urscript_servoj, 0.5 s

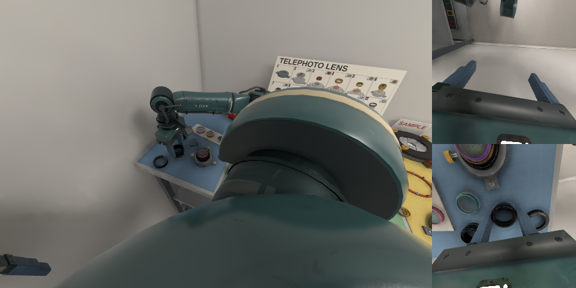R joints 45 61 -48 115 -108 99 -147, 399 -300 879, 0 0 -100, -19 98 0, 51. L joints 77 46 -73 127 87 -102 80, 347 152 958, 1 1 -100, 0 100 1, 110. Torso joints 376. Base. Head -58 47. Camera 72 -67 1304, 36 -58 -73, -85 -53 0
servoj([0.7803, 1.0709, -0.8292, 2.0057, -1.8847, 1.7305, -2.5595]) # right
rq_move(137) # right
servoj([1.3506, 0.7946, -1.2756, 2.2225, 1.5231, -1.7814, 1.3989]) # left
rq_move(0) # left
set_torso([0.376])
set_base([0.000, 0.000, 0.0000])
set_head([-1.0082, 0.8212])

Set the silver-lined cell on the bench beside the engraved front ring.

servoj([0.7730, 1.0688, -0.8338, 2.0038, -1.8921, 1.7224, -2.5595]) # right
rq_move(102) # right
servoj([1.3517, 0.7940, -1.2750, 2.2220, 1.5240, -1.7821, 1.3989]) # left
set_base([0.000, 0.000, -0.0001])
